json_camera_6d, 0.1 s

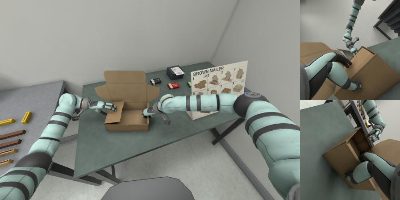R -11 104 658, -2 46 89, -100 -7 2, 3, tips 12 32 102, 17 47 103, 3 49 103. L -227 70 619, 54 52 67, -84 40 36, 56, tips 12 -5 104, 18 -74 106, 4 -73 105. Base. Head -5 42. Camera 592, 1 -68 -74
{"right": {"position": [-0.011, 0.104, 0.658], "rotation": [-0.067, 0.883, -0.464, -0.998, -0.067, 0.017], "gripper": 0.003, "thumb": [0.012, 0.032, 0.102], "index": [0.017, 0.047, 0.103], "middle": [0.003, 0.049, 0.103]}, "left": {"position": [-0.227, 0.070, 0.619], "rotation": [0.081, 0.753, -0.653, -0.841, 0.404, 0.361], "gripper": 0.056, "thumb": [0.012, -0.005, 0.104], "index": [0.018, -0.074, 0.106], "middle": [0.004, -0.073, 0.105]}, "base": [0.000, 0.000, 0.000], "head": [-0.096, 0.728]}

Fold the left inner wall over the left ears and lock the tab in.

{"right": {"position": [-0.010, 0.107, 0.663], "rotation": [-0.068, 0.883, -0.464, -0.998, -0.066, 0.022], "gripper": 0.000, "thumb": [0.019, 0.061, 0.085], "index": [0.017, 0.033, 0.096], "middle": [0.004, 0.040, 0.100]}, "left": {"position": [-0.223, 0.075, 0.625], "rotation": [0.080, 0.785, -0.614, -0.911, 0.308, 0.275], "gripper": 0.056, "thumb": [0.013, -0.006, 0.104], "index": [0.018, -0.074, 0.106], "middle": [0.004, -0.074, 0.105]}, "base": [0.000, 0.000, 0.000], "head": [-0.096, 0.728]}
